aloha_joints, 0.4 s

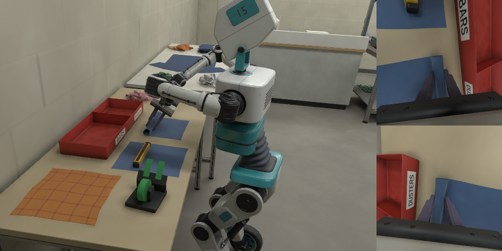R joints 108 34 -123 104 72 -49 -26, 564 -137 34, 45 12 -88, -86 -22 -47, 31. L joints 98 5 -110 91 70 -77 16, 529 -1 33, 46 12 -88, 85 22 47, 31. Torso joints 293. Base. Camera -272 1360 770, 36 -84 -42, -91 -41 5
[1.712, 0.083, -1.912, 1.584, 1.217, -1.346, 0.276, 0.24, 1.878, 0.595, -2.150, 1.811, 1.256, -0.854, -0.450, 0.24, 0.293, 0.000, 0.000, 0.000]

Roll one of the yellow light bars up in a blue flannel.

[1.715, -0.021, -2.028, 1.708, 0.969, -1.461, 0.586, 0.22, 1.775, 0.730, -2.160, 2.028, 0.639, -0.844, -0.059, 0.22, 0.293, 0.000, 0.000, 0.000]
